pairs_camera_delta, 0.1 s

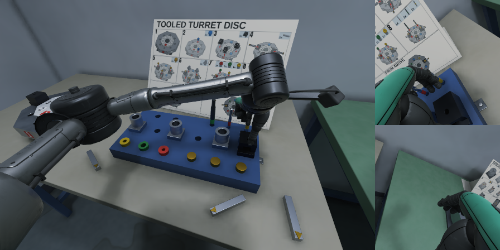R 475 -14 98, 4 76 65, 67 -50 55, 96, tips 15 -12 123, 21 106 124, 4 106 125, -13 107 122, -28 104 102. L 179 16 444, 4 76 64, -30 63 -72, 64, tips 15 -7 125, 24 -86 126, 6 -86 126, -10 -41 66, -22 -39 60. Base. Head 17 32. Camera 381, -5 -76 -65

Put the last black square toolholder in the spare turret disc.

R: position x=+0 y=+0 z=+0 rotation rx=-0.1 ry=+0.0 rz=-0.1 | L: position x=-2 y=+11 z=+9 rotation rx=+0.5 ry=+0.0 rz=+0.0 grip=+1 thumb thumb_x=+0 thumb_y=+0 thumb_z=+0 index index_x=+0 index_y=+0 index_z=+0 middle middle_x=+0 middle_y=+0 middle_z=+0 ring ring_x=+0 ring_y=+0 ring_z=+0 little little_x=+0 little_y=+0 little_z=+0 | base forward=+0 left=+0 turn_left=+0.0
